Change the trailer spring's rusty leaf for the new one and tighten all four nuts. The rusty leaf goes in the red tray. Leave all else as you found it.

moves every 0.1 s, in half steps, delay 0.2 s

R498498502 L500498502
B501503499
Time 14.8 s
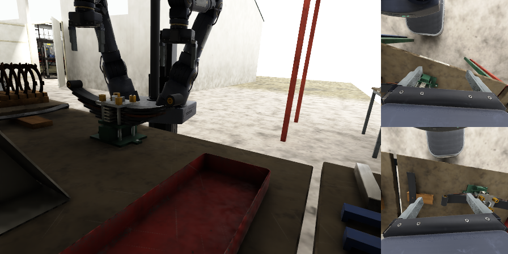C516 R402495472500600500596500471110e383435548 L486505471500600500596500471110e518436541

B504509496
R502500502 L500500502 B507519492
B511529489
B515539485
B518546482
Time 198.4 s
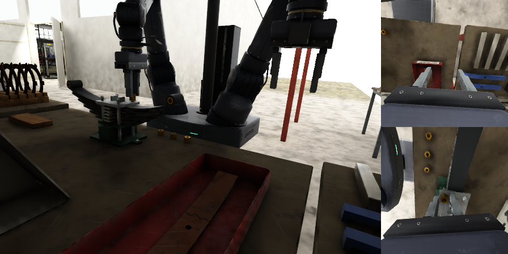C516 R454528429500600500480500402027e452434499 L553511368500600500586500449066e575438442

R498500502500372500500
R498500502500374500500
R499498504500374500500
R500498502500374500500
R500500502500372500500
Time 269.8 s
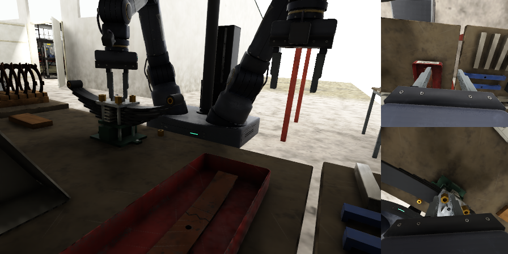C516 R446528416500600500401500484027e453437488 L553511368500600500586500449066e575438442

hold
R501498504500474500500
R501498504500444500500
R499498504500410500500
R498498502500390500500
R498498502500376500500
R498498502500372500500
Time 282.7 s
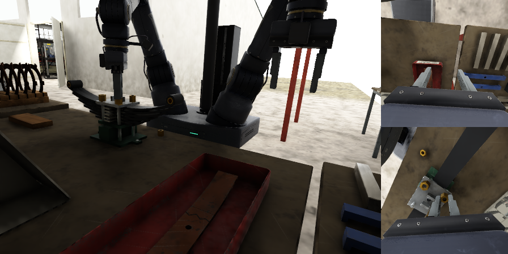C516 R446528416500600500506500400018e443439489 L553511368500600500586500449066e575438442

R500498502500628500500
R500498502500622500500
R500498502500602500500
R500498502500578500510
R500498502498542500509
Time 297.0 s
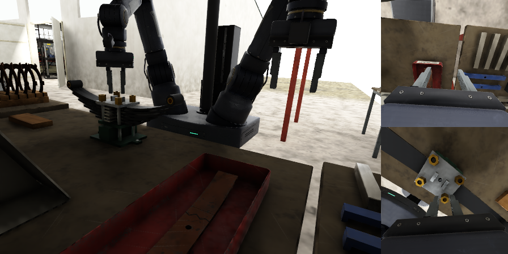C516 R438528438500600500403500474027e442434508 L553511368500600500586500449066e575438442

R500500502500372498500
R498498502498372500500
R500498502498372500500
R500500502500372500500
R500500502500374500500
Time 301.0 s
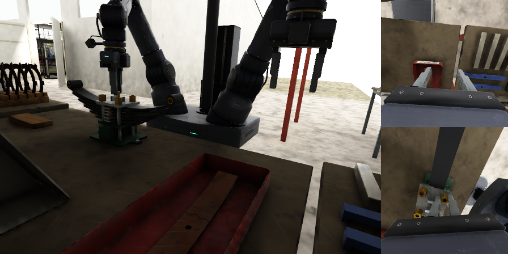C516 R438528438500600500526500597018e429439510 L552511368500600500586500449066e574438442

R502498500500626500500
R502498500500626500500
R502498500498624500500
R502498500498626500500
R502498500498628500500
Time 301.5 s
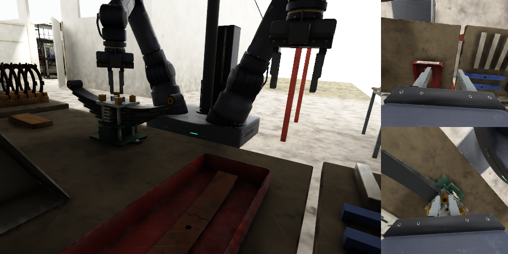C516 R438528438500600501598500519018e432437509 L553511368500600500586500449066e574438442

R500498500500628500500
R500498500500626500500
R500498500498626500500
R500498500498628500500
R500498500500628500500
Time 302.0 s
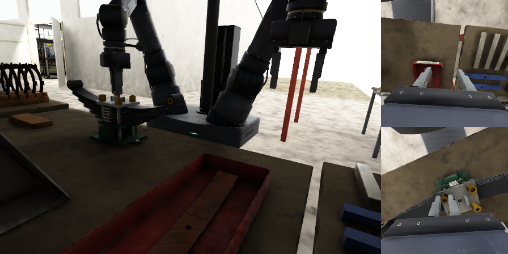C516 R438528438501600501560500420018e436436508 L553511368500600500586500449066e575438442

R500498500500626500500
R498498500500626500500
R498498502500626500500
R498498502500626502500
R500498502500622502500
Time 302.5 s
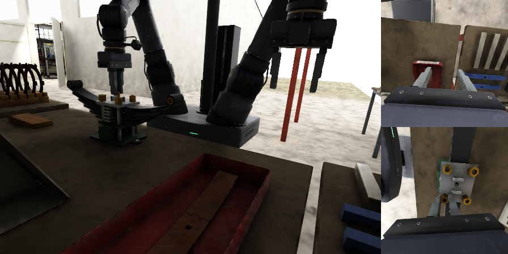C516 R438528438501600500454500411018e439435508 L553511368500600500586500449066e575438442

R500498502500604500500
R500498502500576500510
R500496502500544500509
hold
hold
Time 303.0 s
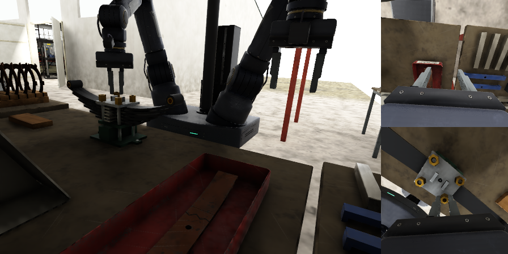C516 R438528438500600500401500485018e443434508 L553511368500600500586500449066e574438442

R501498504500500500500
hold
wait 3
R498500502500474500500
R498500502500444500500
R500500502500410500500
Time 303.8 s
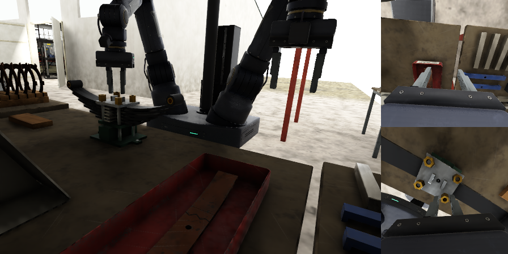C516 R438528438500600500400500493027e443434508 L553511368500600500586500449066e575438442

R500498502500388500500
R500498502500378500500
R500498502500374500500
R500500502498372500500
R498500502500372498500
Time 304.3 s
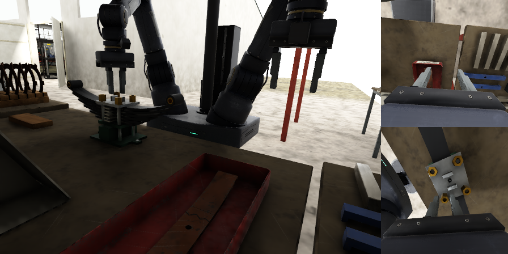C516 R438528438500600500434500425027e440435508 L553511368500600500586500449066e575438442

R498498502500372498500
R500498502500374500500
R500498502500372500500
R500500502500372500500
R498500502500372500500
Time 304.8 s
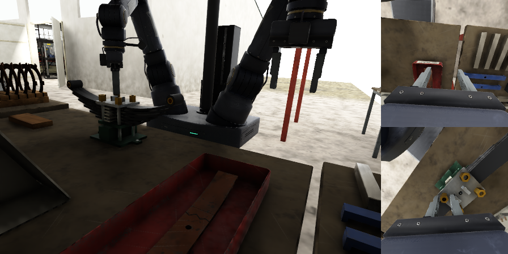C516 R438528438501600500539500408027e437436509 L553511368500600500586500449066e575438442

R500500502500372500500
R500500502500374500500
R500498502498376500500
R501498504500374500500
R500498502500374500500
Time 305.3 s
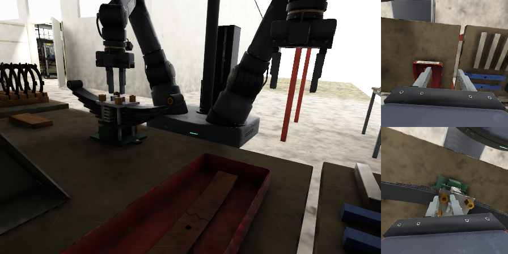C516 R438528438500600501600500495027e433437509 L553511368500600500586500449066e575438442

R500500502500372500500
R498500502500374500500
R500498502500376500500
R500498502500374500500
R500500502500374498500e478512502
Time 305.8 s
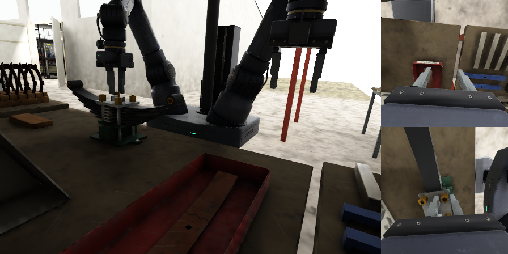C516 R438528438500600500548500588027e430438509 L553511368500600500586500449066e575438442

R500500502500370498500
R498500502498372500500
R500498502498374500500
R500498502500372500500
R500498502500378500485
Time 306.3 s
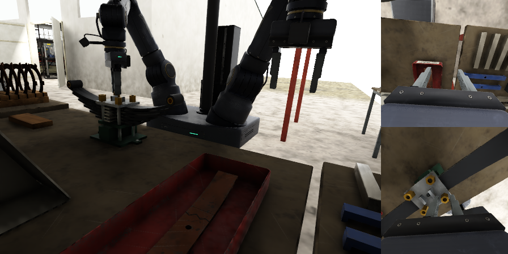C516 R438528438500600500442500582027e426440510 L553511368500600500586500449066e575438442

R500500502500396500500
R500500502500422500500
R500500502500458500500
R500498502500488500500
R500498502500524500500
